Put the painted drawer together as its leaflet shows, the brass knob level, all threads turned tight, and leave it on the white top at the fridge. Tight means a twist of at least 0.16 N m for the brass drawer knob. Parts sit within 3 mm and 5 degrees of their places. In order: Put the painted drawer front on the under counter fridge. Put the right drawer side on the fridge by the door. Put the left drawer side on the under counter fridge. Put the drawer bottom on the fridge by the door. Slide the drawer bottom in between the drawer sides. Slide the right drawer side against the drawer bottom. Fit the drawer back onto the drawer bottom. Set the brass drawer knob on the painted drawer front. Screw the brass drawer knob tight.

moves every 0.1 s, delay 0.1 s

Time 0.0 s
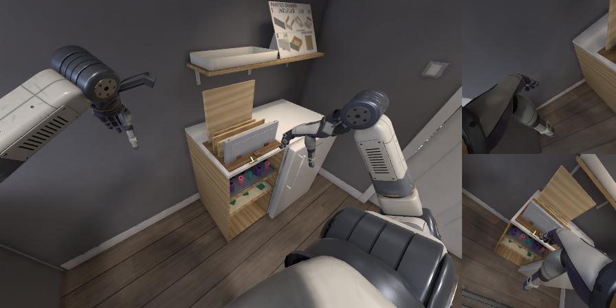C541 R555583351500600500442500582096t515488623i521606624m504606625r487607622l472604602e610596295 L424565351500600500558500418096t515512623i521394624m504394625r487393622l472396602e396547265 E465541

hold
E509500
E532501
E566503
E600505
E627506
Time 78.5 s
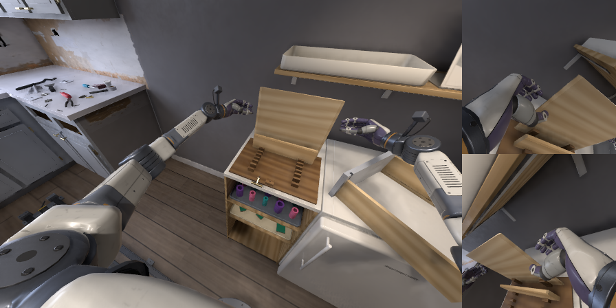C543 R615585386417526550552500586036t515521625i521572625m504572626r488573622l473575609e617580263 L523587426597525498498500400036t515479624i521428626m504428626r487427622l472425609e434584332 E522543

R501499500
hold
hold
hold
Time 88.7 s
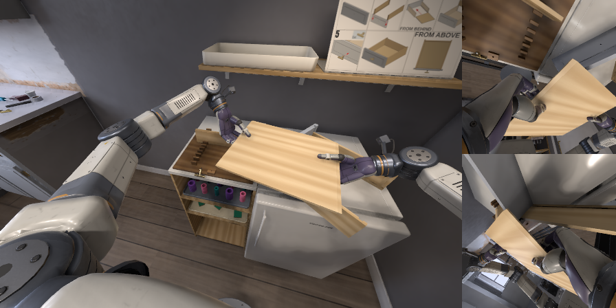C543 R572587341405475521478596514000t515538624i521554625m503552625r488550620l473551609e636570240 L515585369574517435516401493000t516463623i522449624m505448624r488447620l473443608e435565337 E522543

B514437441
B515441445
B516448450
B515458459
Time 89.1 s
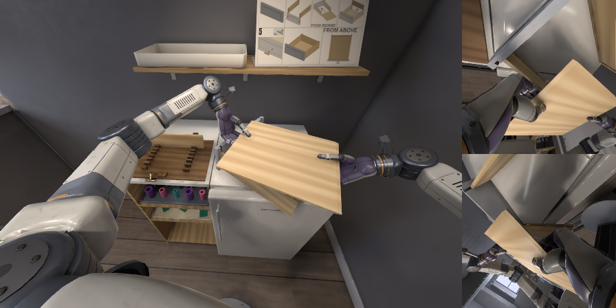C543 R572587341405475521478596514000t515538624i521554625m503552625r488550621l473551609e634570241 L515586369574517435516402493000t515464623i521449624m504448624r488447621l473443608e433565337 E522543

B513467467
B510476476
B506487487
R497498499500500501500
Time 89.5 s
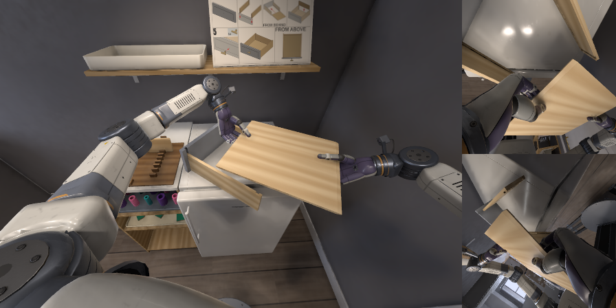C543 R572587341405475520477596514000t515538624i521554625m503552625r488550621l473551609e631570243 L515586369574517435516402493000t515464623i521449624m504448624r488447621l473443608e428565337 E522543

hold
hold
hold
hold
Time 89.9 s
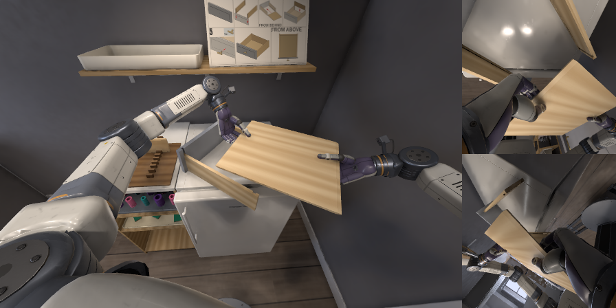C543 R572586340405475521478596514000t515538624i521554625m503552625r488550621l473551609e632571244 L515585369574516435515401493000t515464623i521449624m504448624r488447621l473443608e429565336 E522543

hold
hold
hold
Rt500535481 Lt501475489i498515492m500506497r500502499
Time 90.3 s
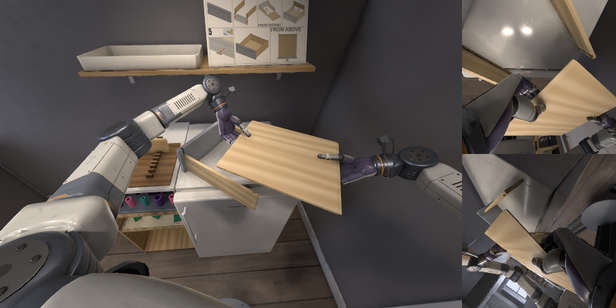C543 R572587340405475521477596514000t515538624i521554625m503552625r488550621l473551609e631571244 L515586369574517435516401493000t515464623i521449624m504448624r488447621l473443608e428565336 E522543

Lt500490497i499506498m500502499r500501500
Lt500501500i500499500m500499500r500499500l500499500
Lt500502500i500497500m500497500r500497500l500497500
Lt500504500i500495500m500495500r500496500l500495500
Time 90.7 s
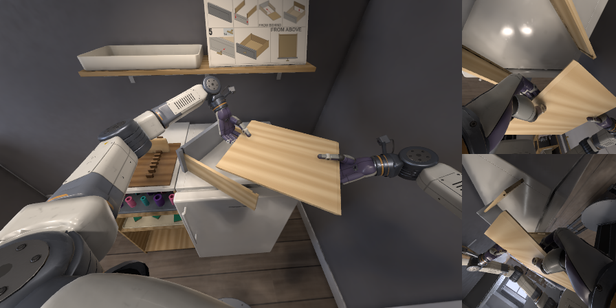C543 R572587340405475520477596514000t515538624i521553625m503552625r488550621l473551609e631571244 L515586369574517435516402493003t515466624i522448625m504447625r488446621l473443608e428565336 E522543

Lt500514500i501483500m500488500r500484500l498487501
Lt500517500i499476500m500484500r500480501l499485501
Lt500513500i499482500m500485500l499487501
Li499492501m500488501l501490500
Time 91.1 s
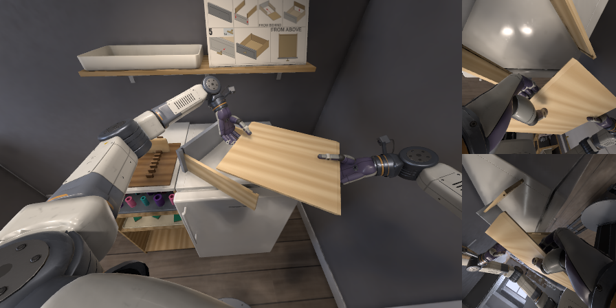C543 R572587340405475521478596514000t515538624i521554625m503552625r488550621l473551609e631570244 L515585369574517435516401493034t515480624i522428625m504433624r488428622l471429609e428565336 E522543

R499499500500500501500
Lr500499500
hold
L500500500
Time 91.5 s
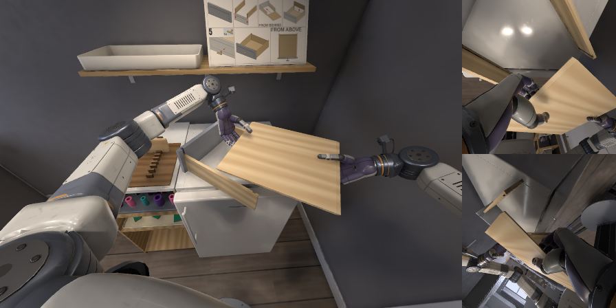C543 R572587341405476521478597514000t515538624i521554625m503552625r488550621l473551609e631570244 L515585369574517435516401493044t515483624i521424626m504424625r488424622l472421609e428565336 E522543

L494500505
R500499499 L486499512
R503500498 L481499516
R507502496501501501500 L481500515501501500500
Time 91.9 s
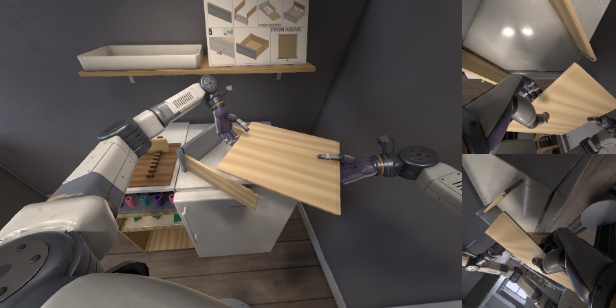C543 R572587340405476521478597514000t515538624i521554625m503552625r488550621l473551609e631570243 L510585373574517435516401493044t515483624i521424626m504424625r488424622l472421609e428564337 E522543

R514504493501502501500 L485501510504502500500
R520506490501502502500 L489501505506504499500
R527507486501503502500 L493501498510507499500
R531508485502503502500 L496502493512509499500
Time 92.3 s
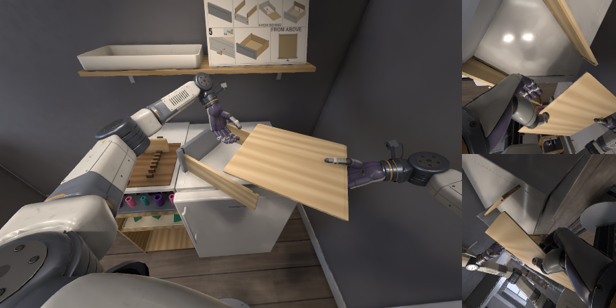C543 R580589337406475523478596515000t515538624i521554625m503552625r488550621l473551609e633571238 L505586375571521432514402484044t515483624i521424626m504424625r488424622l472421609e427563336 E522543

R534509483502504502500 L498503489515510498500
R534510483502504502500 L498504488515511498500
R534510483501504501500e505498480 L499504487516511498500
R534511483501504501500 L499504487516511498500
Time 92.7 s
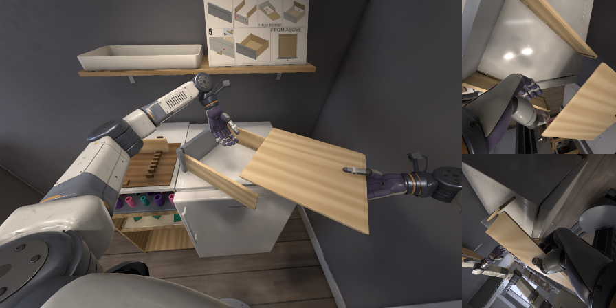C543 R594594330407474528479596518000t515538624i521553625m503552625r488550621l473551609e635572229 L504588371561535429508408462044t515483624i521424626m504424625r488424622l472421609e422563335 E522543

R534511483502504502500 L500504486516511498500
R533512484502504502500 L500503486515511499500
R529515485502503502500 L500503486516511499500e487497495
R523519488501502501500 L499504486516511498500e485496494
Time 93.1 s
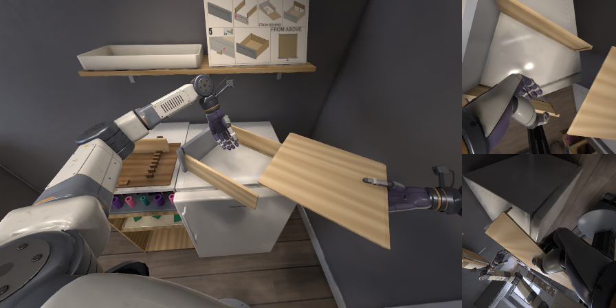C543 R607599324409473532480596521000t515538624i521554625m503552625r488550621l473551609e636572223 L504590365550550429498419442044t515483624i521424626m504424625r488424622l472421609e416564332 E522543

R516524492501502501500e497513497 L499504486515511498500e485499493
R511528495e495517500 L499504486515511498500
R505532497e493521504 L499504486515511498500
R502534499e491522506 L499505486516511498500
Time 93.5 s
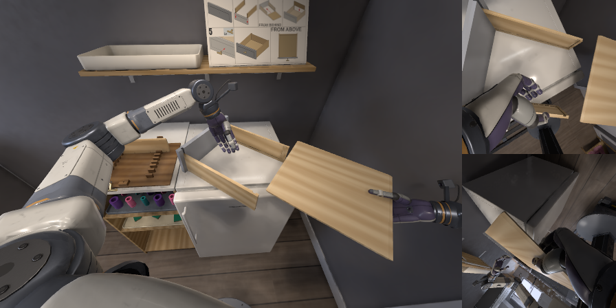C543 R613610321410473534480595522000t515538624i521554625m503552625r488550621l473551609e635578223 L503592360541563434486433427044t515483624i521424626m504424625r488424622l472421609e410563330 E522543

R499533500 L499505485516511498500
R499527500 L499505485516511498500
R499518500 L499506485515511498500
R499512499i498479489r500499500 L499507485515511498500
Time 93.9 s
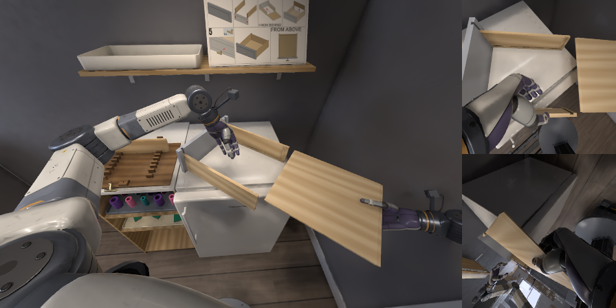C543 R613622321410473534480595522000t515538624i521554625m503552625r488550621l473551609e632584225 L503595354533576444472452417044t515483624i521424626m504424625r488424622l472421609e405564326 E522543

R499506500 L499506485516511498500
L499506485516510498500
L499506485516511498500
L499506485515511498500
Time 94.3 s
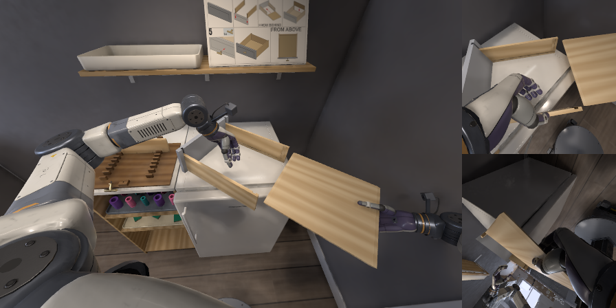C543 R613624321410473534480595522000t515537624i521553625m503552625r487551621l473551609e631585226 L502598349528586458458472414044t515483624i521424626m504424625r488424622l472421609e400565323 E522543

L498507485515511498500
L498507485515510498500
L498506486514509498500
L499504488512508499500
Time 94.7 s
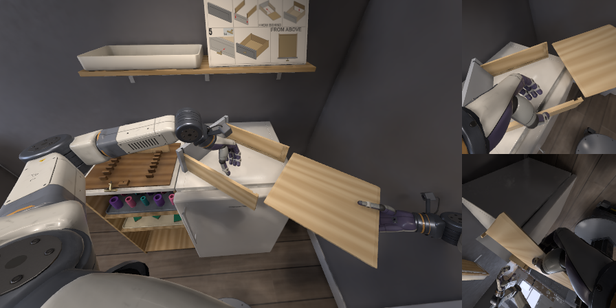C543 R613624321410474534480595522000t515537624i521553625m503552625r487551621l473551609e631585226 L501601344525593474445491417044t515483624i521424626m504424625r488424622l472421609e394565318 E522543

L499503491508506499500
L500502494505505499500
R499499500501500502500
L500501499501501500500
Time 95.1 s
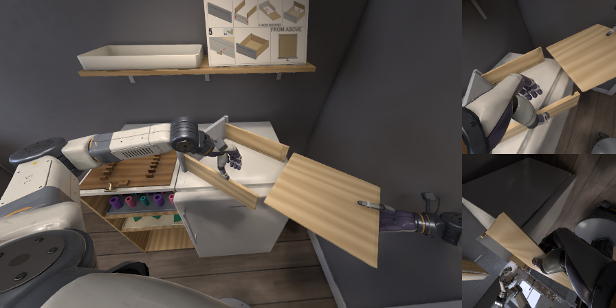C543 R613624321410473534480595522000t515537624i521553625m503552625r487551621l473551609e631585226 L501602341524595480439499421044t515483624i521424626m504424625r488424622l472421609e392566317 E522543

hold
hold
hold
R499504500500500501500 L499509500t500495501i500506500m500505500r500505500l500505500
R498510501499500501500 L498519500
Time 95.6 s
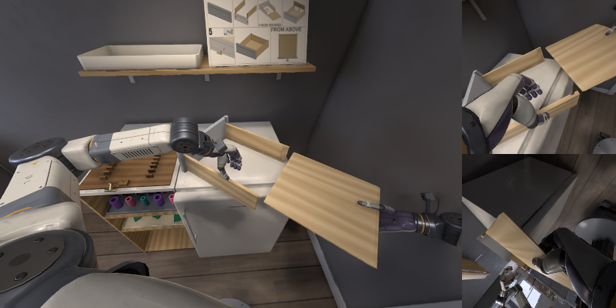C543 R613624321410473534480595523000t515537624i521553625m503552625r487551621l473551609e631585226 L501602341524595480439499421044t515483624i521424626m504424625r488424622l472421609e392566316 E522543

R497514501 L498525499t500495500i500505500m500505500r500505500l500505500
R497513502499499501500 L499523499t500498500m500501500r500503500l500503500
R498513501 L499522499t500493498i500505499m500502499
R498513501499500501500 L499520499t500498500i500501500m500502500
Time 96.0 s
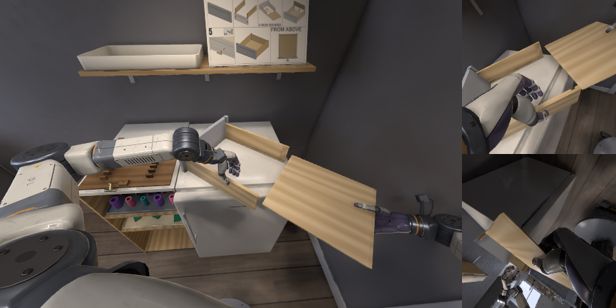C543 R612629322410474534480596521000t515537624i521553625m503552625r487551621l473551609e629588229 L501612341524595480439499421033t515478625i521430626m504429625r488430622l472427609e392569315 E522543

R497513501 L499518500t500495499i500503499m500502500
R497512502499500501500 L500514500t500501500i500498500
R497510502 L500510500t500501500
R497508501 L500506500
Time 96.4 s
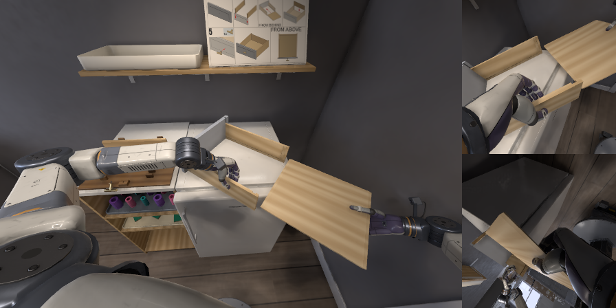C543 R611635323409475534480596519000t515537624i521553625m503552625r487551621l473551609e628590231 L501619341524595480439499421027t515474624i521432625m504431625r488430622l472428609e392571314 E522543

R499505500
R499504500
R498502501
hold
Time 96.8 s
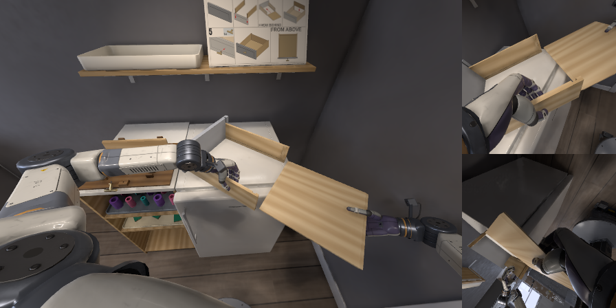C543 R611637323409475534480596519000t514537624i521553625m503552625r487551621l473551609e627591232 L501620341524595480439499421029t515475624i521431625m504431625r488430622l472428609e392572314 E522543

hold
hold
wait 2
Lt500497500i500504500m500505500r499505500l500505500
hold
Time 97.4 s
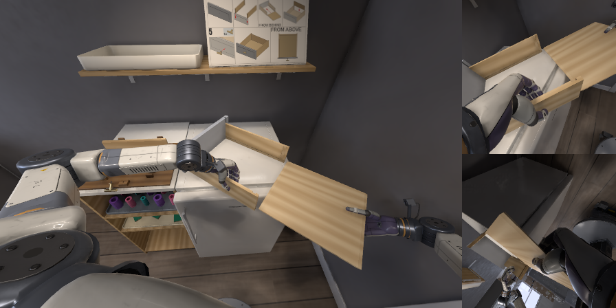C543 R610637323409475534480596519000t514537624i521553625m503552625r487551621l473551609e627591232 L501620341524595480439499421029t515475624i521431625m504431625r488430622l472428609e392572314 E522543

Lt500497500i500504500m500505500r500505500l500505500
Lt500497500i500504500m500505500r500506500l500505500
Li500504500m500505500r500506500l500505500
Lt500497500i500505500m500505500r500506500l500505500
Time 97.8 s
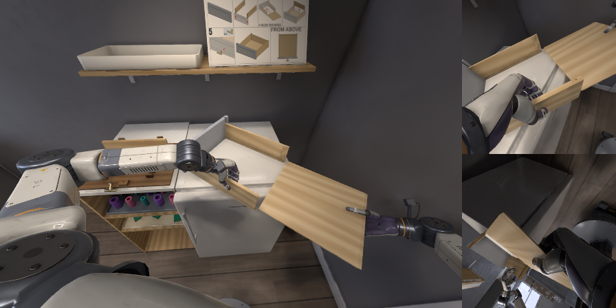C543 R610637323409475534480596519000t514537624i521553625m503552625r487551621l473551609e627591232 L501620341524595480439499421019t515471624i521436625m504438625r487438622l472435609e392572314 E522543

Lt500497500i500505500m500505500r500506500l500505500
Lt500497500i500505500m500503500r500506500l500505500
Rt500536481i499480490m502489495r500498499 Lt500497500i500505500m500499500r500506500l500506500
Lt499496500i500505500r500501499l500506500
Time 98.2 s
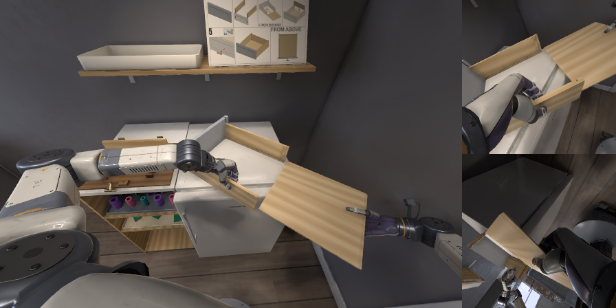C543 R610637323409475534480596519000t514537624i521553625m503552625r487551621l473551609e627591232 L501620341524595480439499421011t516468624i521442625m504443625r487445622l472441609e392572314 E522543

Lt499500500i500501500m500501500r500502499
Lt501491498i499504498m500504499r501503499
Lt502483494i499508496m500507498r501503499
Lt502477491i499511495m500506497r501504498
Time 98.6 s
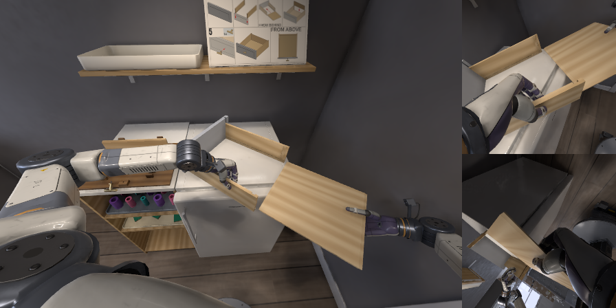C543 R610637323409475534480596519000t514538624i520553625m502552625r487551621l473551609e627591232 L501620341524595480439499421008t515467624i521444625m504444625r487445622l472446609e392572314 E522543

Lt502479492
Lt502479492i499512496m501506498l501502499
hold
hold
Ll500501500
hold
hold
L499500499
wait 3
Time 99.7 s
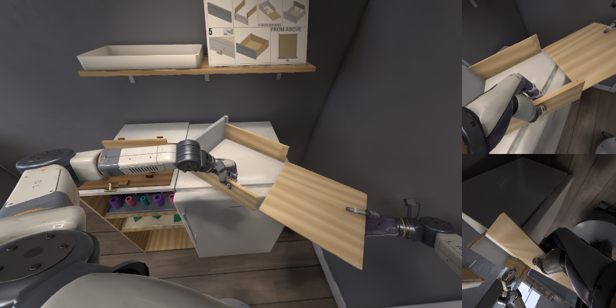C543 R610637323409475534480596519000t514538624i520553625m502552625r487551621l473551609e627591232 L500620341524595480439499421007t515466624i520445625m505445625r487445622l472446609e392571314 E522543

R499500500501499502500 L500500500e500497501
R498500501 L500500501e501497502
L501500501m500506497r500503499l500502499
R499499501501500502500
hold
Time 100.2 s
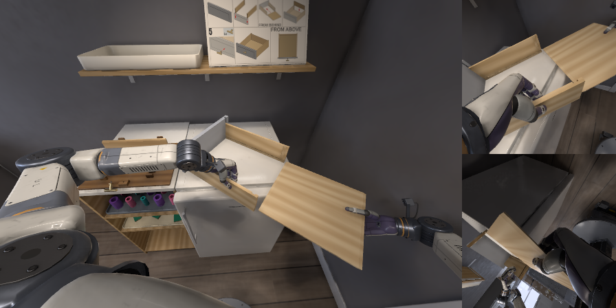C543 R610638323409474533480596519000t514538624i520554625m502552625r487551621l473551609e626592233 L501620341524595480439499421007t515466624i520445625m505445625r487445622l472447609e392571315 E522543

hold
R499499500 L500500500
hold
hold
hold
